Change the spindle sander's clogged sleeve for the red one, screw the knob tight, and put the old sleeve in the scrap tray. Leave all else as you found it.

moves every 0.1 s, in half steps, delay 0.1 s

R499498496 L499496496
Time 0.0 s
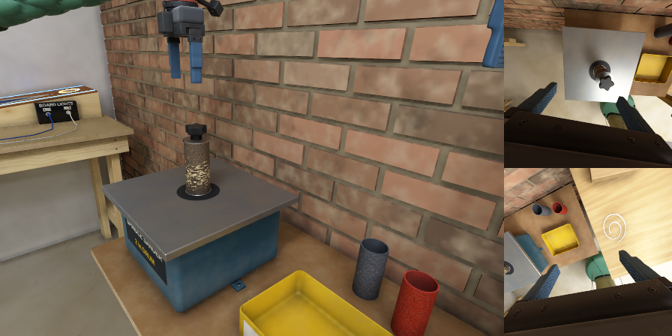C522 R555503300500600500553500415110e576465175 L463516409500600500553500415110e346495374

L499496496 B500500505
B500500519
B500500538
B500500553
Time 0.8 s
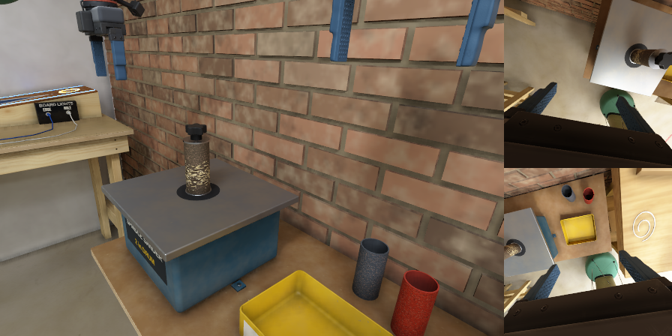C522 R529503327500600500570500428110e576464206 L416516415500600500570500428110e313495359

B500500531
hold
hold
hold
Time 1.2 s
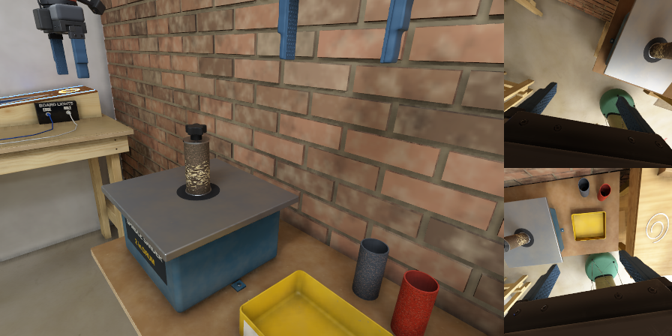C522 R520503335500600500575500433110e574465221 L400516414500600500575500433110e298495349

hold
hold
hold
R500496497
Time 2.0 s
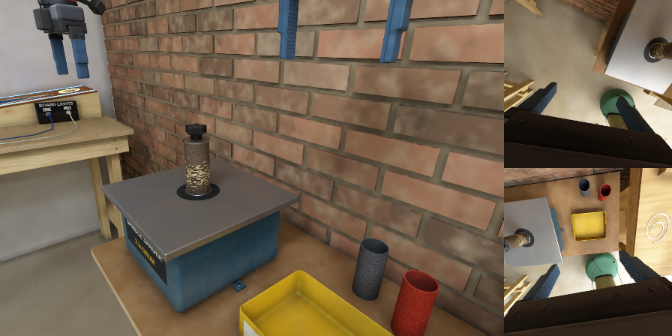C522 R520503335500600500575500433110e574465221 L400516414500600500575500434110e298495349

L544504484500546500490e535494523
L568506478500576500500e544480526
L578506475500596500486e549472525
L582508474502608499500e554468525
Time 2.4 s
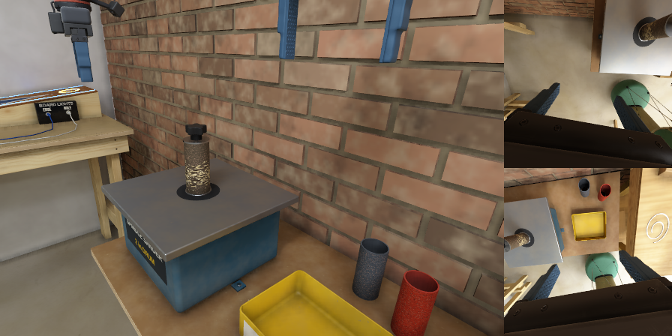C522 R520503335500600500575500433110e574465221 L410517412500600500543500410095e302494352

L579510474500608500494e557470526
L581508475500608500500e561472527
L582508474500610500494e564474528
L582510474500608497500e564478528
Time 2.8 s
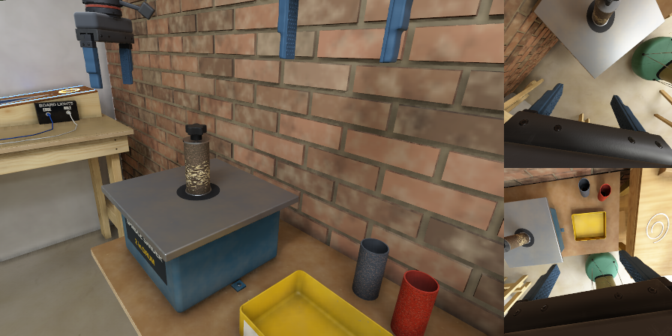C522 R520503335500600500575500433110e574465221 L427520407499600500469500405083e312488356

L584508473500610497494e567480528
L581508472500608500500e570484528
L581510472500610500494e574486527
L581510475500608500500e573490526
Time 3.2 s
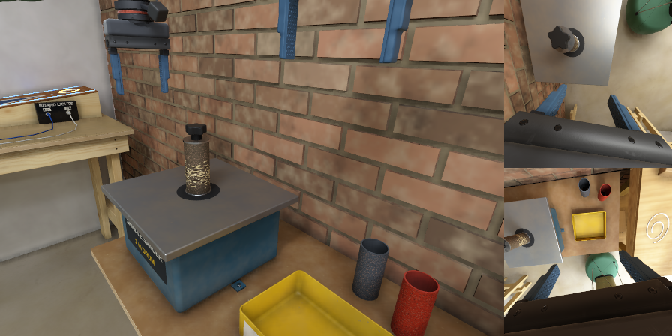C522 R520503335500600500575500433110e574464221 L444522402499600500411499455071e324483361

L581508475502608499494e574492524
L582508474502610499500e578496526
L578508475499604498497e576496523
L565506478499588498500e566500521
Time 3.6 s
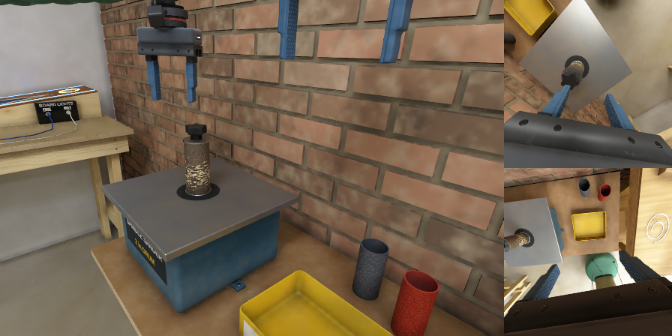C522 R520503335500600500575500433110e573465221 L461525398499600500404499530062e337481365

L549504483500566500500e554502515
L525500490502536499500
hold
hold
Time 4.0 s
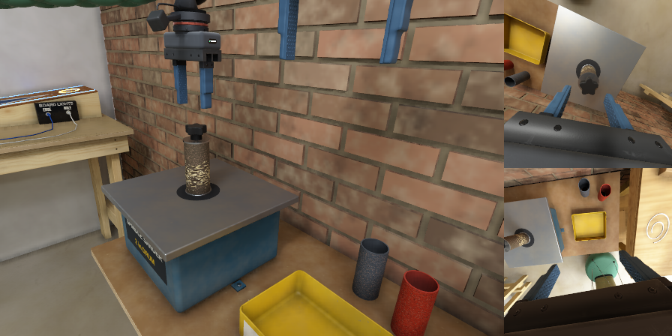C522 R520503335500600500575500433110e573464222 L469526396500600500423500564062e346481367

hold
hold
hold
hold
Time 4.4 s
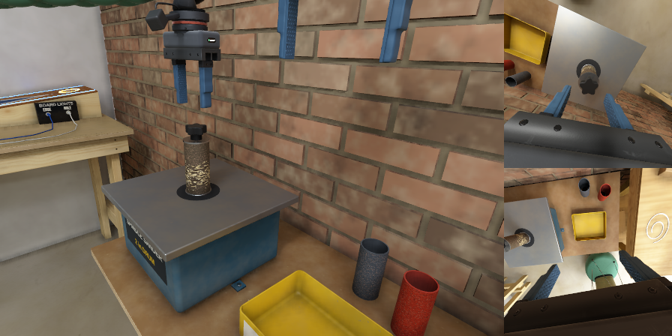C522 R520503335500600500575500433110e573464221 L469526396500600500423500564062e346481367

hold
L498494494
hold
L499494496
hold
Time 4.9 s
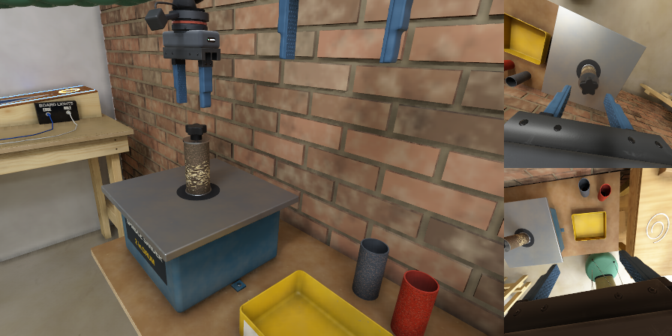C522 R520503335500600500575500433110e573464221 L469526395500600500423500564062e345481367

hold
L502512499500496500500
L500526500500492500497
L501540502500488500500
L501540502500486500500e512514508
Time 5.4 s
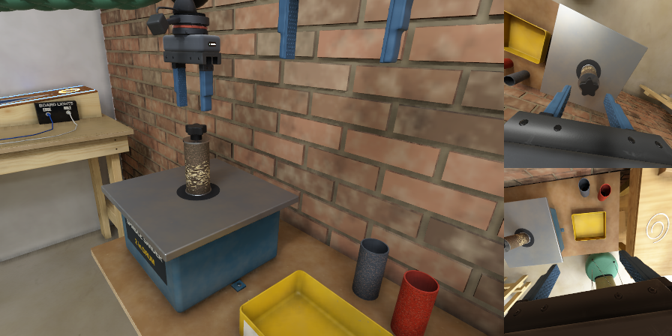C522 R520503335500600500575500433110e573464221 L469529396500600500421500562059e345482368

L501542502500486500500e514512507
L501540502500486500496
L500536500500488500500
L500528500500490500500
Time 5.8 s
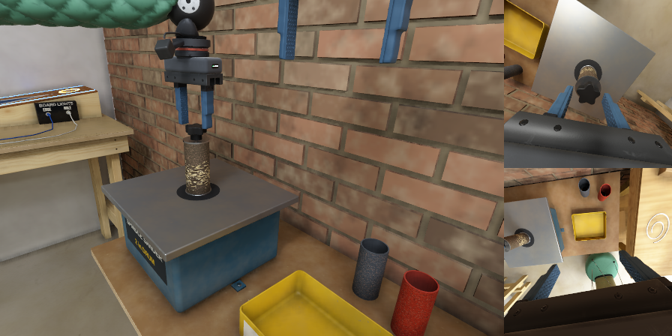C522 R520503335500600500575500433110e573465221 L469538397500600500416500554055e345484368

L500516500
hold
hold
hold
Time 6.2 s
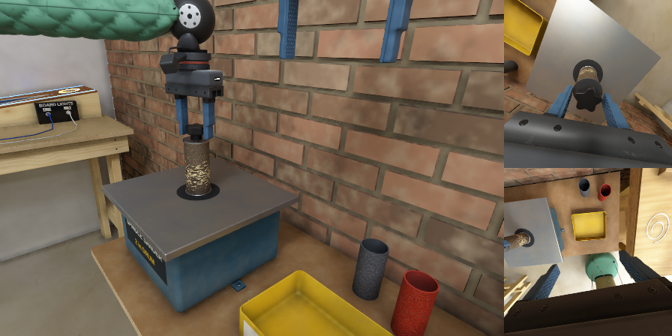C522 R520503335500600500575500433110e573464221 L469542397500600500414500550055e345486369

hold
L500496497500500500475
hold
hold
hold
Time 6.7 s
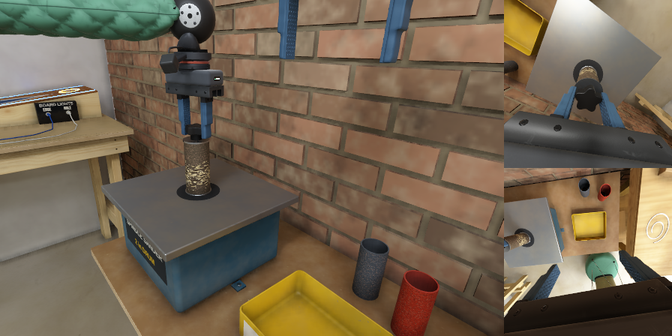C522 R520503335500600500575500433110e573464221 L469542397500600500414500550043e345486369

L500496497500492500500
L500496497500452500500e514492501
L500496497500410500500
L500494497501386502500e514484499
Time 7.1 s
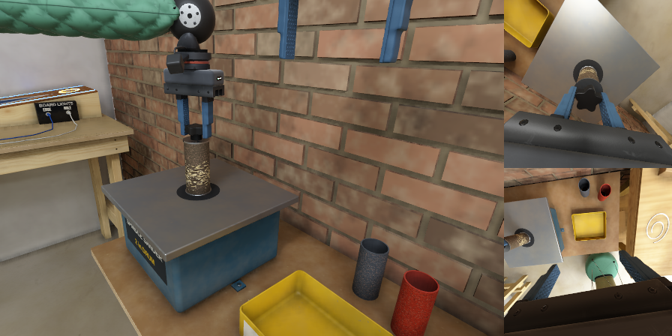C522 R519503335500600500575500433110e573464221 L469542397500600500405500530043e345485369

L500494497501382502500
L500494497501382502500e516482497
L500494497500380500500e516480497
L500494497500380500500
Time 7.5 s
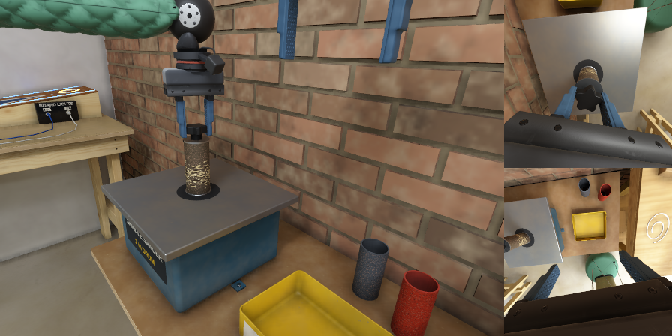C522 R519503335500600500575500433110e573464221 L469542397500600500409500459043e346482368

L500494497500382500500e519480498
L500494497500380500500
L500494497500382500500e520478496
L500494497498382501500
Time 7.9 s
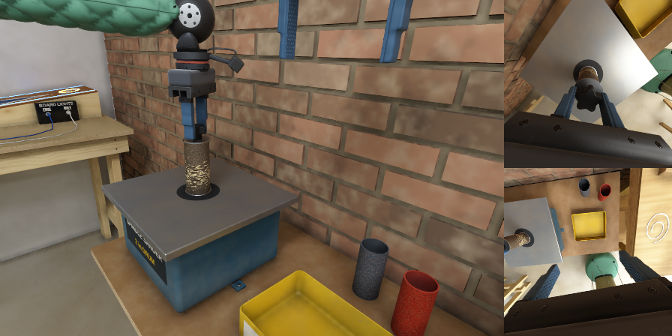C522 R520503335500600500575500433110e573464221 L469542397500600500481500402043e346478366

L500494497498382501500e522476495
L500492497500380500500
L500492497500380500500e521474494
L500492497500380500500e522472492
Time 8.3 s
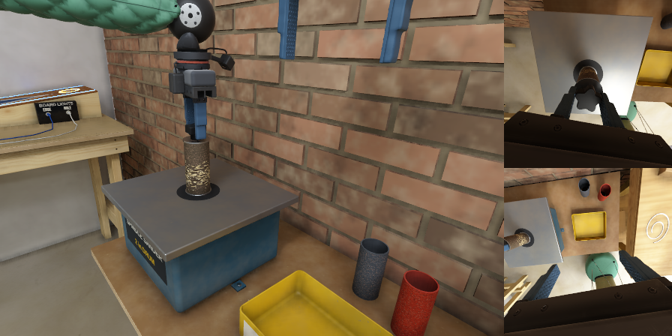C522 R520503335500600500575500433110e573464221 L469542397500600501560501420043e347473364

L500492497500382500500e522472492
L500492497499380498500e522474492
L500492497499380498500e524472491
L500492497499378498500e526472491
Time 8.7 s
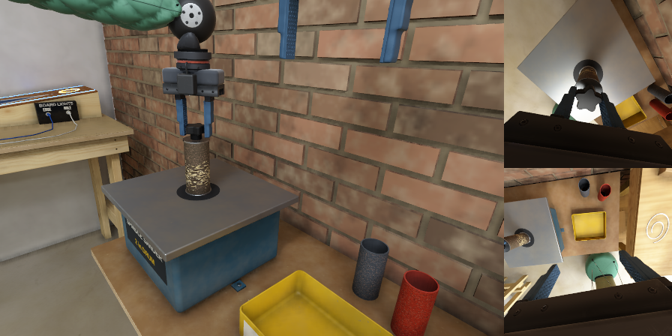C522 R520503335500600500575500433110e573464221 L469542397500600500600501492043e349466362

L500492497500378500500e526472491
L500492497500378500500e527470488
L500492497500382500500e528468487
L500492497502382499500e531464485
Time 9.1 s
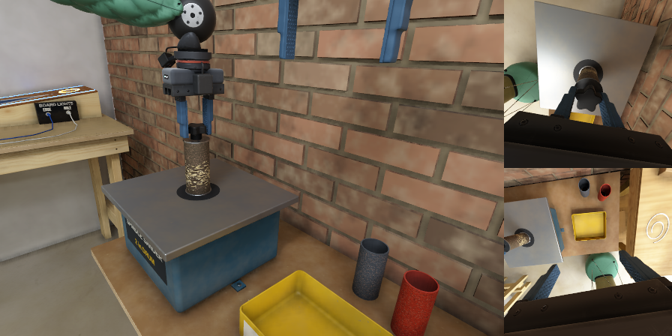C522 R520503335500600500575500433110e573464221 L469542397500600500571500570043e351459359

L500490497502390499500e533466486
L500490497500428500500e528480493
hold
hold
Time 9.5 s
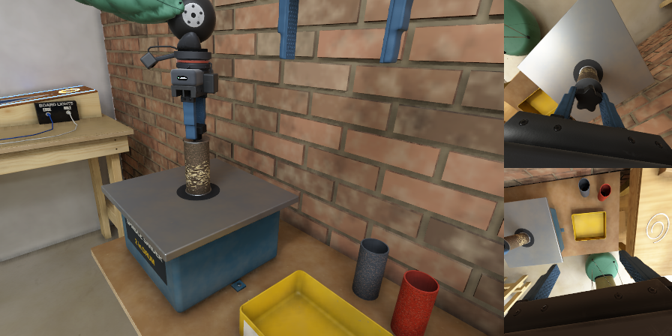C522 R520503335500600500575500433110e573464221 L469542397500600500516500599043e354452355

hold
L499496496500500500500
hold
hold
hold
L500496497
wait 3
L500496497500500500511
hold
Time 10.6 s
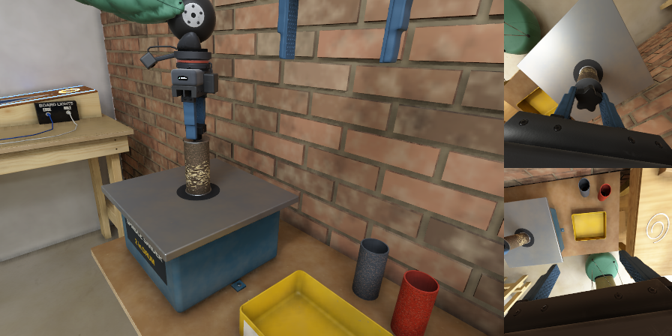C522 R520503335500600500575500433110e573464222 L469542397500600500516500599043e354452355

hold
hold
L499496496500510500500e508522516
L499494496500548500500e486574543
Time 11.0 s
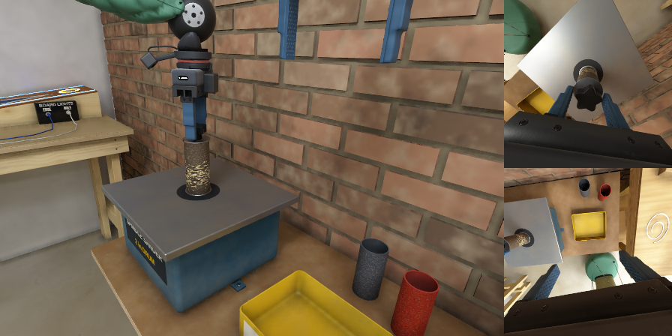C522 R520503335500600500575500433110e573464222 L469542397500600500516500599054e354452355

L497494497502586499500e479594551
L496496501500608500500
L499496498500618500500e505546525
L502496496500620500500
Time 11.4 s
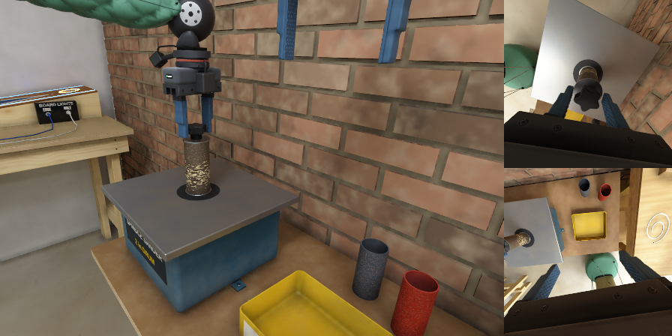C522 R519503335500600500575500433110e573464222 L469541397500600500569500572054e349465361

L502496493500622500500e508534519
L500496497500622500500
L499496498500620500500e510528515
L499500498500622500500
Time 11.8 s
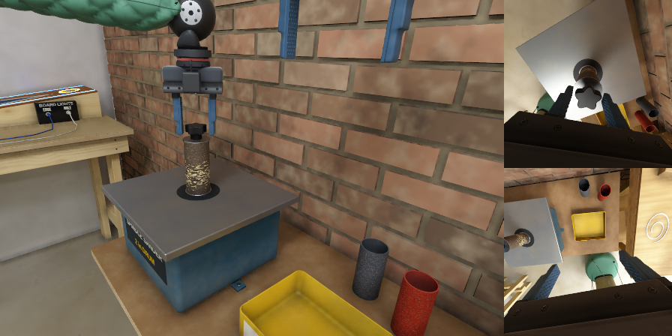C522 R520503335500600500575500433110e573464221 L469541397500600500600500495054e347471364

L500496497502618499500e510526512
L500498497500620500500
L500494497500622500500e510524512
L500498497500618500500
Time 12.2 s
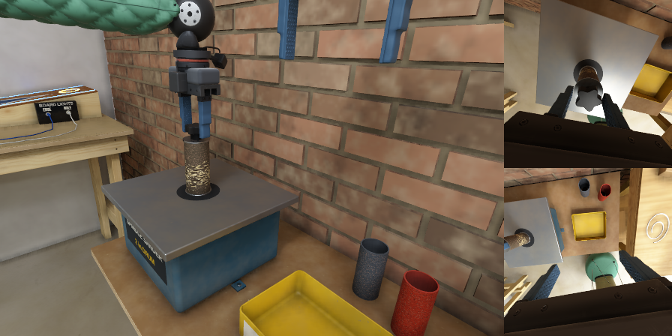C522 R520503335500600500575500433110e573464221 L469542397500600500562500421054e346477366

L499496496500616500500e512520511
L499498496500614500500
L500496497502616499500e513518510
L500498497502614499500
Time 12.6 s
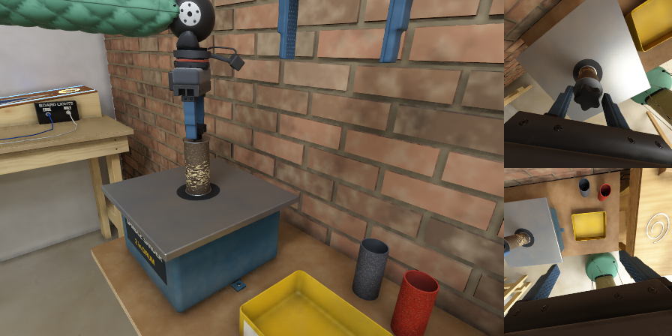C522 R520503335500600500575500433110e573464221 L469542397500600500484500401054e346481368

L500496497500616500500e513518510
L500498497501614502500
L500496497501614502500e515516509
L499498496500612500500
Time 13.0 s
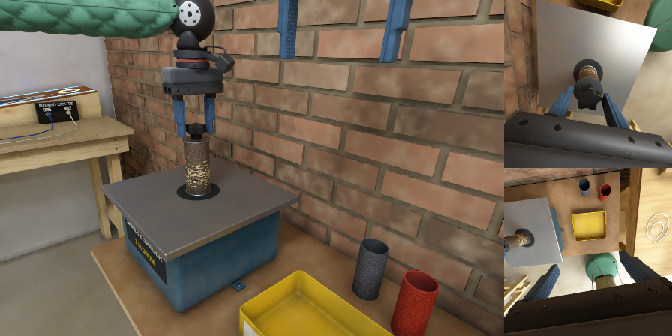C522 R520503335500600500575500433110e573464221 L469542397500600500417500444054e345485369

L500496497500614500500e512518508
L500496497500614500500
L500496497500604500500e514512507
L500496497500574500500
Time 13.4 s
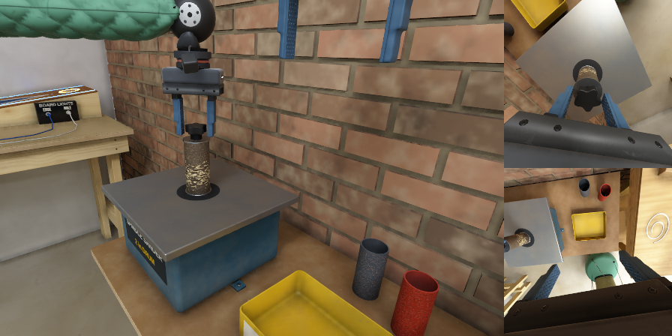C522 R520503335500600500575500433110e573464221 L469542397499600500402499521054e345488370

L500496497502540499481
hold
L499498496500504500500
hold
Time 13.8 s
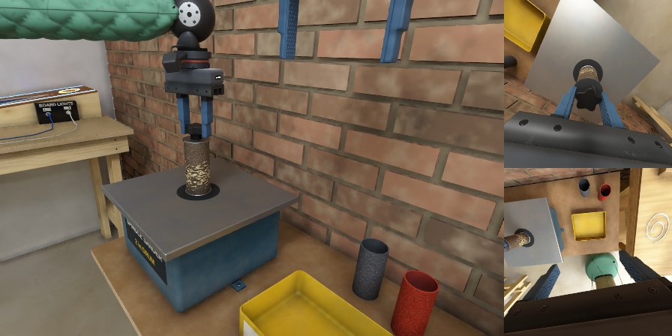C522 R520503335500600500575500433110e573464221 L469542397500600500411500546043e345489370

L500498497500484500500
L500496497500442500500e514494501
L500496497500404500500
L500496497500388500500e513488500
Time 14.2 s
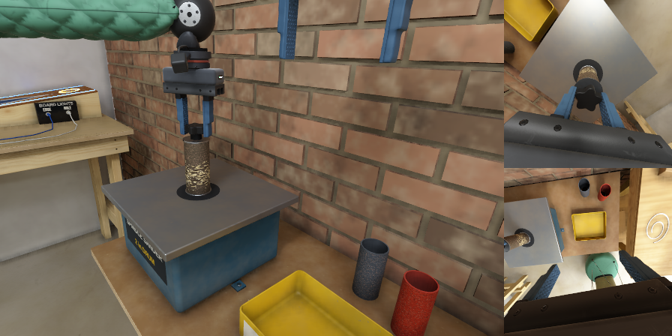C522 R520503335500600500575500433110e573464221 L469542397500600500402500522043e345488370

L500496497500384500500
L500496497500386500500e514484499
L499496498500386500500
L499496498500386500500e514484499
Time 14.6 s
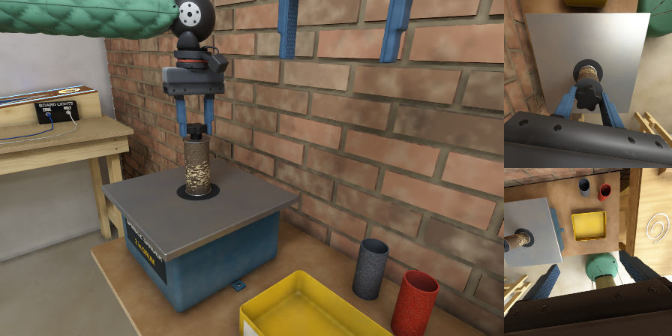C522 R519503335500600500575500433110e573464222 L469542397500600500417500444043e345485369

L499496498500384500500
L500496497500384500500e514484499
L500494497500380500500
L500494497500380500500e515480496
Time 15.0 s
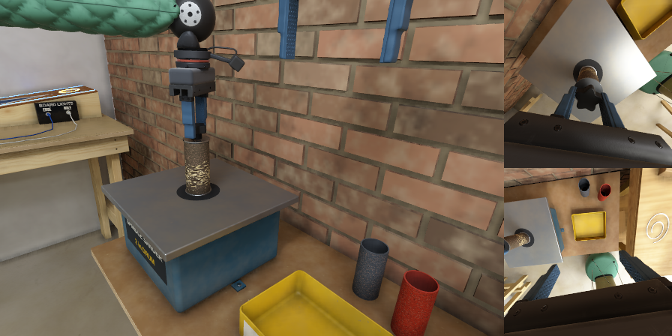C522 R520503335500600500575500433110e573464222 L469542397500600500484500401043e346482368

L499494498500378500500
L499494498500380500500e517480496
L499494498500380500500
L500494497500382500500e519476495
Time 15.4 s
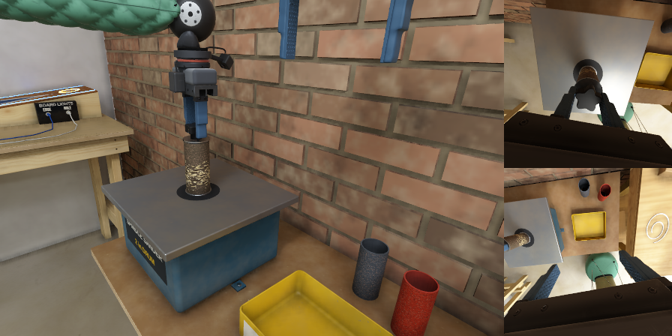C522 R520503335500600500575500433110e573464221 L469542397500600500564500423043e346478366

L500494497500380500500
L499494498500382500500e519476495
L499494498500378500500
L499494498500378500500e521474494
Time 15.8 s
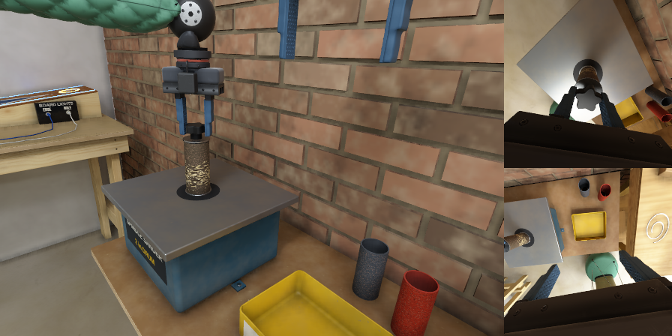C522 R520503335500600500575500433110e573464222 L469542397500600500600500496043e347473365

L499492498500378500500
L500492497500380500500e524470491
L500492497500378500500e525468490
L500492497500380500500e527466488
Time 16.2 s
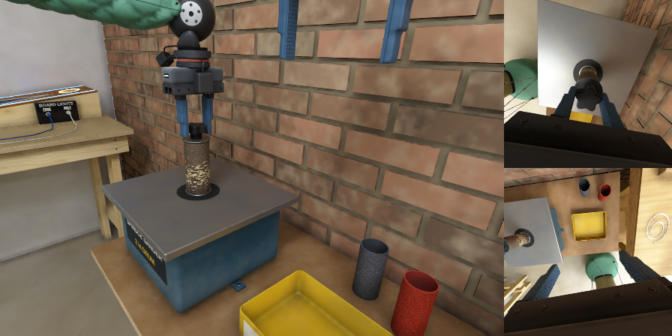C522 R520503335500600500575500433110e573464222 L469542397500600500568500573043e348467362

L499492498500384500500e525470490
L497492497500420500500
hold
hold
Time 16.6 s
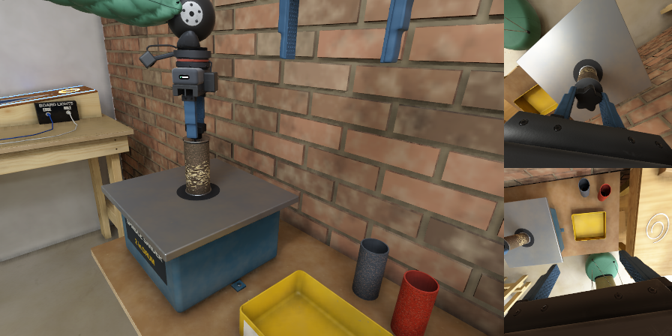C522 R520503335500600500575500433110e573464222 L469541397500600500509500600043e350461359

L500492497500500500500
hold
L499496496
hold
hold
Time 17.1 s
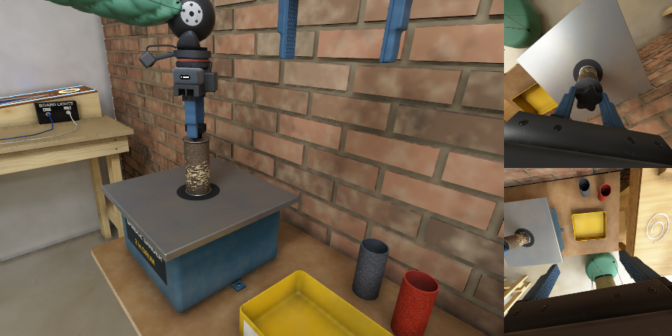C522 R519503335500600500575500433110e573464221 L469541397500600500508500600043e350460359

hold
L499496496500500500510
hold
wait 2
L500496497500502500500
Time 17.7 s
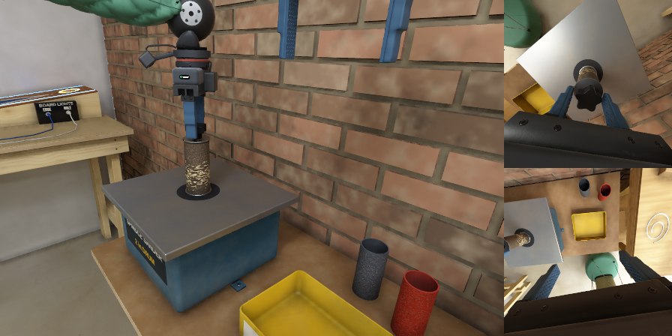C522 R519503335500600500575500433110e573464221 L469541397500600500508500600053e350460359

L500496497500534500500
L500494497500578500500e511526517
L499496498500608500500
L500496497500618500500e506536521
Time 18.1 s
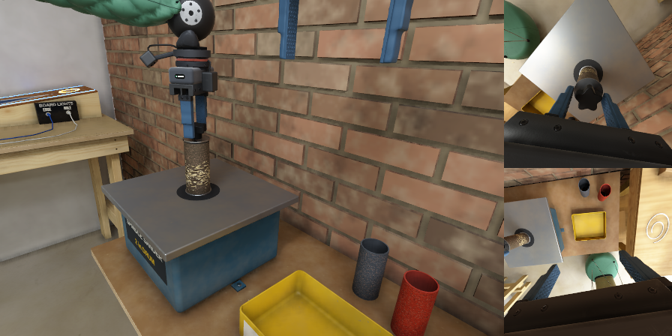C522 R520503335500600500575500433110e573464222 L469541397500600500532500595053e349463360

L499498498500620500500
L502496496500622500500e510532518
L500496497500622500500
L500496497502618499500e510528515
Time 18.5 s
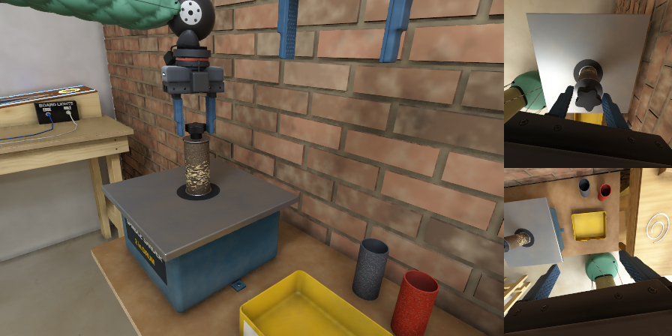C522 R520503335500600500575500433110e573464221 L469541397500600500592500539053e348469363

L497498497500616500500
L499496496501618502500e511526514
L500498497500616500500
L500498497500616500500e510524512
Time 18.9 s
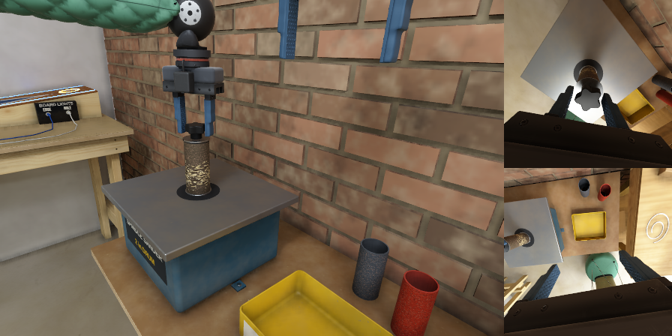C522 R520503335500600500575500433110e573464221 L469541397500600500591500458053e346475365

L500498497500616500500
L502494496500614500500e515520511
L500496497500614500500
L500496497502616499500e513518510
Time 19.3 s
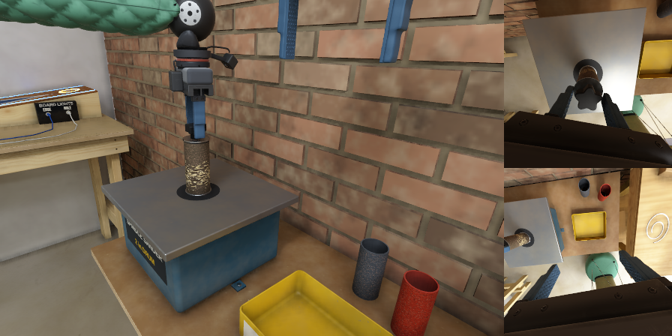C522 R520503335500600500575500433110e573464221 L469541397500600500531500405053e346479367

L499500498502616499500
L500496497500614500500e513520510
L499498496500614500500
L499496496501616502500e513518510
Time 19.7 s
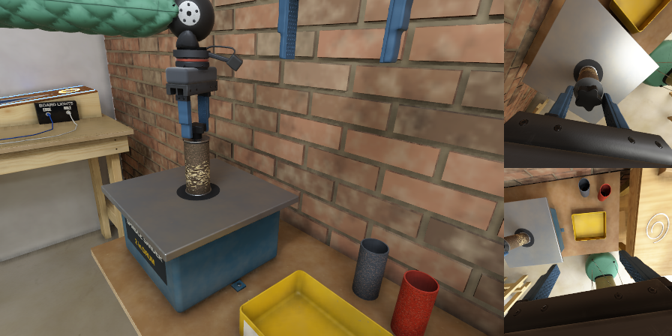C522 R520503335500600500575500433110e573464221 L469542397500600500452500412053e345483368

L500498497500618500500
L500496497500616500500e515516509
L500498497500614500500
L500496497502616499500e512518508
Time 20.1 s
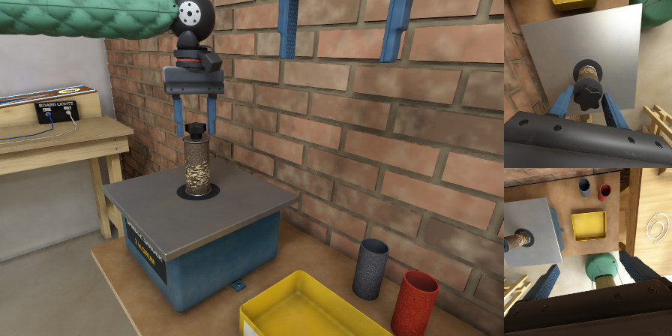C522 R520503335500600500575500433110e573464221 L469542397500600500403500475053e345487369

L500498497502616499500e512516508
L499496496500616500500
L499498496500614500500e515518509
L500496497500592500500
